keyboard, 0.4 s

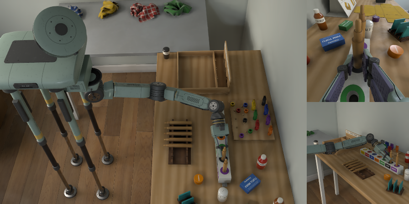R 243 1595 953, 8 48 -87, -100 0 -9, 19. Base. Camera 1680, -5 77 63, 100 7 0

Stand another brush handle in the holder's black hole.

> z13
